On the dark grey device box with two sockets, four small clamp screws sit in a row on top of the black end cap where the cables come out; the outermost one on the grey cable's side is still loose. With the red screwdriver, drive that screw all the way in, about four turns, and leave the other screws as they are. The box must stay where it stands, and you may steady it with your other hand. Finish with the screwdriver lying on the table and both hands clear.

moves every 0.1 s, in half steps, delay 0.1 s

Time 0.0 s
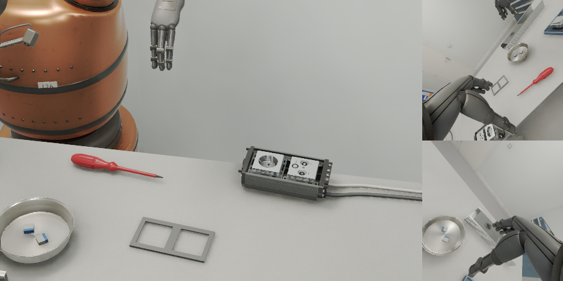C540 R403689484500600500483500401080t513490603i518589604m503590605r489590602e371613571 L477686539500600501517499599080t513510603i518411604m503411605r489410602e472586615

hold
R500504500 L500504500
R500516500e500516500 L500516500e500516500
R500532500e500534500 L500530500e499534502
R499544502e500542500 L500544500e501544498
R500548500e501544498 L500550500e503544492
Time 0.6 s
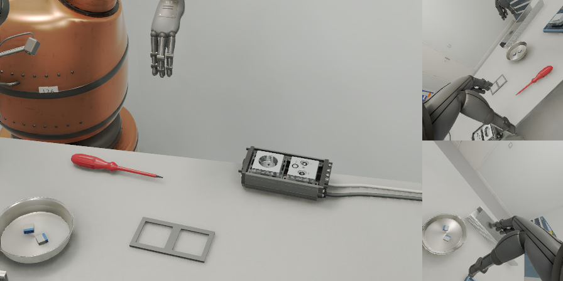C540 R403696484500600500483500401080t513490603i518589604m503590605r489590602e371619571 L477693539500600501517499599080t513510603i518411604m503411605r489410602e472592615

R500546500e501542498 L499548502e502542494
R500540500e500540500 L502542501e501540498
R499538502e500538500 L500538500e500540500
R499538502e500540500 L499538502e500540500
R500538500e500540500 L500538500e499540502
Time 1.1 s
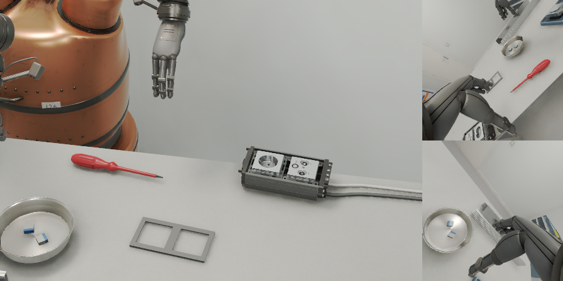C540 R403707484500600500483500401080t513490603i518589604m503590605r489590602e371628571 L477704539500600501517499599080t513510603i518411604m503411605r489410602e472601614

R500536500e500540500 L500536500e499540502
R500528500e498536503 L500530500e497538508
R500514500e498522503 L500516500e496526509
hold
hold
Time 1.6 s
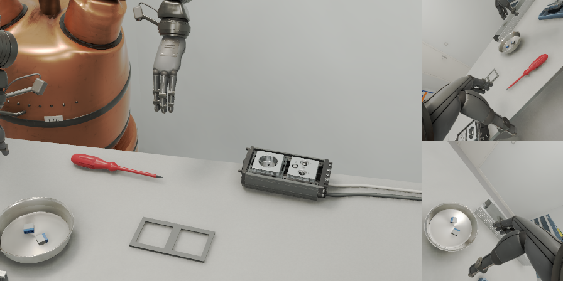C540 R403714484500600500483500401080t513490603i518589604m503590605r489590602e371638571 L477711539500600501517499599080t513510603i518411604m503411605r489410602e472611615

hold
hold
L499500502
Lm500502500
Li498500500m500517498r500511501
Li496500500m500540486r500539494
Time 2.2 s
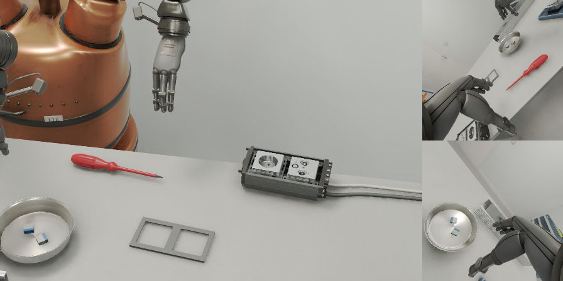C540 R403714484500600500483500401080t513490603i518589604m503590605r489590602e371638571 L477711539500600501517499599080t513510603i517411604m503415605r489412602e472611615

Li496500500m501548466r501552474
Li497500500m502535461r502543458
Lm502515470r502521460
hold
hold
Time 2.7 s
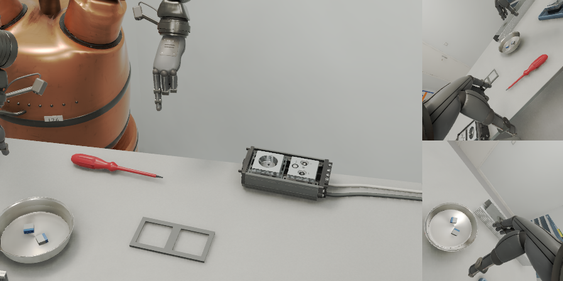C540 R403714484500600500483500401080t513490603i518589604m503590605r489590602e371638571 L477711539500600501517499599061t513511603i513411604m505463564r491466559e472611615

Lr500500496
L498500499r500500498
L493506493501502496500
L483514486503502492500
L471524478502504489500
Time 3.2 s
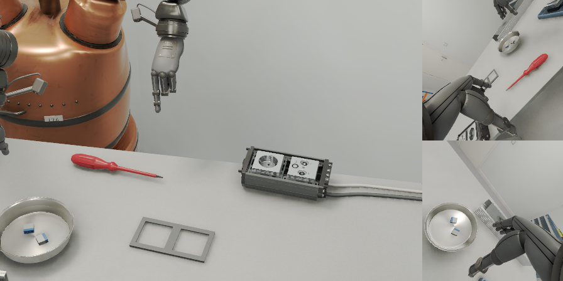C540 R403714484500600500483500401080t513490603i518589604m503590605r489590602e371638571 L475713537503600502517498598061t513511603i513411604m505463563r492466555e472611613

L459530471503506485500
L448534470502506482500
L438536471499506483500e504514440
L431536473498508484500e509520439
L427532476497508486500e509524439
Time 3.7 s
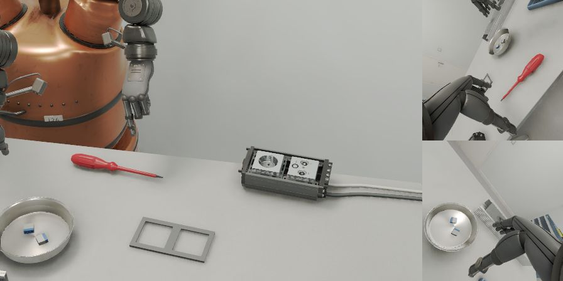C540 R403714484500600500483500401080t513490603i518589604m503590605r489590602e371638571 L461722530518598502523494597061t513511603i513411604m505463563r492466555e473614598

L422526480494508487500e508526441
L425518486492506490500e508526448
L433512492492506494500e508526455
L445506497492504497500e508524462
L456502497494502498500e507520471
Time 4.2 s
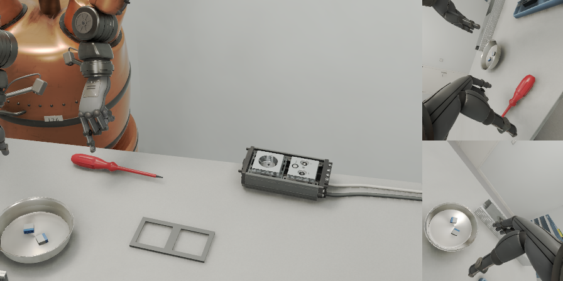C540 R403714484500600500483500401080t513490603i518589604m503590605r489590602e371638571 L444727526526596495528497596061t513511603i513411604m505463563r492466555e475620586

L469500499496502499500e505514482
L486498500e503506492
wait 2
L500500500
hold
L499504502t500497501i500503501
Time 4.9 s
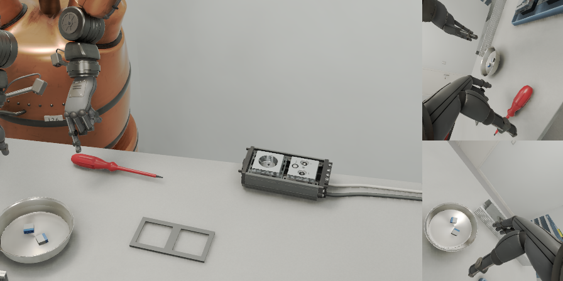C540 R403714484500600500483500401080t513490603i518589604m503590605r489590602e371638571 L439727525526596492529500596061t513511603i513411604m505463563r492466555e476623582

L497512501t500479504i500520504m500500498r500500499
L498524499t500496501i500504501m500501500r500499500
L499532497t500495501i500504501r500500501
L498536499t500487501i500514500m500500499r500500499
L498536499498502499500t500499499i500501499m499500500r500501500
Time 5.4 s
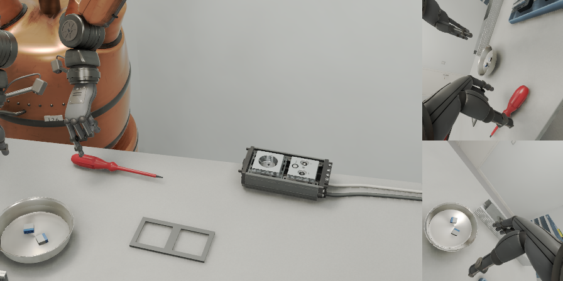C540 R403714484500600500483500401080t513490603i518589604m503590605r489590602e371638571 L438733525526596492529500596047t513502605i513420606m505464563r492466556e478629575

L498538499
L498538499t500506498i500494498m500500501r500500501
L500534500t500501499i500501499
L502526501t500497500i500504500e512528482
L500516500t500496500e509520489
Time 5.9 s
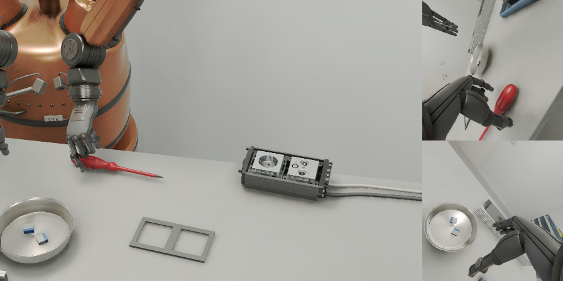C540 R403714484500600500483500401080t513490603i518589604m503590605r489590602e371638571 L438743525526596491530500595042t513499605i513425605m505463562r492466556e480638567

Lt500491500i500510500m500500499r500500499
Lt500499500i499500500m499500500r500500499
Lt500490500i500510500m500500499
Lt500502500i500495500m500500501
Lt500501500i500497500r500500501
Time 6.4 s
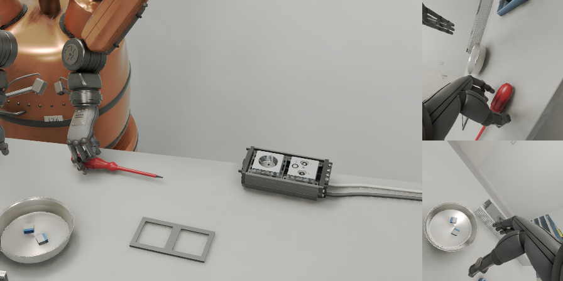C540 R403714484500600500483500401080t513490603i518589604m503590605r489590602e371638571 L438744525526596491530500595030t513491605i513432606m505463562r492466555e480639567

L500504500
L500506500
L502506501
L502506501
L499506502
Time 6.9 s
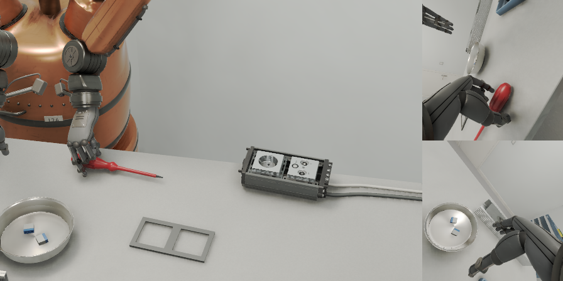C540 R403714484500600500483500401080t513490603i518589604m503590605r489590602e371638571 L438746525526596491530500595035t513493605i513427606m505463563r492466556e481641566

L500506500
L500506500
L500498500
L502498501
hold
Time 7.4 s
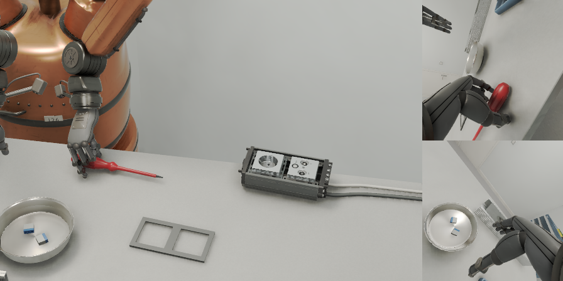C540 R403714484500600500483500401080t513490603i518589604m503590605r489590602e371638571 L438746525527596492530500595036t512494605i512427606m505463563r492466556e481641565

hold
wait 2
Lt500497500i500504500
L500498500
hold
Lt500497500i500504500
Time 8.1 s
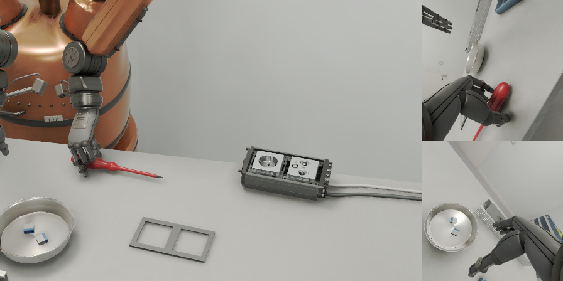C540 R403714484500600500483500401080t513490603i518589604m503590605r489590602e371638571 L438746525526596491530500595031t512491605i512431606m505463563r492466556e481641566

L500498500t500497500i500504500
Li500505500
Lt500497500i500505500
Lt500496500i500506500
Li500506500
Lt500496500i500506500
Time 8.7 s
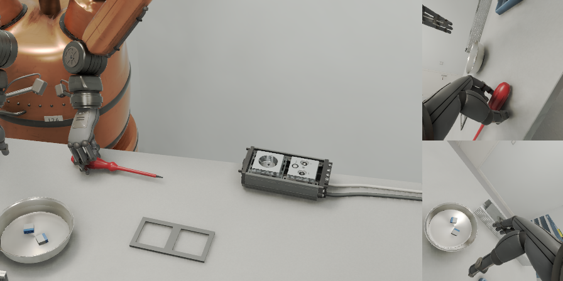C540 R403714484500600500483500401080t513490603i518589604m503590605r489590602e371638571 L438746525526596491530500595022t513486605i513439606m505463563r492466556e481641566

Lt500495500i500506500
Lt500495500i500506500
Lt500495500i500506500
Lt500494500i501507500
Lt500495499i501505499m500500499
